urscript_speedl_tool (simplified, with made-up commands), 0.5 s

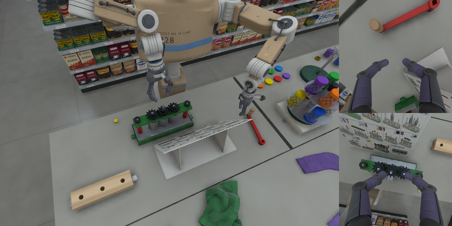R -14 629 492, 14 96 -23, -85 0 -53, 41, tips 0 -29 146, 0 29 146. L 430 829 561, 11 99 -2, -18 0 -98, 31, tips 0 24 146, 0 -23 146. Base. Camera 944, 3 84 54, 100 -3 0

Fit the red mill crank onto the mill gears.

right: speedl(in_tool([0.000, 0.000, 0.000, 0.00, 0.00, 0.00]), a=5)
right: rq_move(172)
right: set_thumb([0.000, 0.000, 0.000])
right: set_index([0.000, 0.000, 0.000])
left: speedl(in_tool([0.044, 0.010, 0.027, 0.08, -0.03, -0.71]), a=5)
left: rq_move(192)
left: set_thumb([0.000, 0.000, 0.000])
left: set_index([0.000, 0.000, 0.000])
set_base([0.000, 0.000, 0.000])
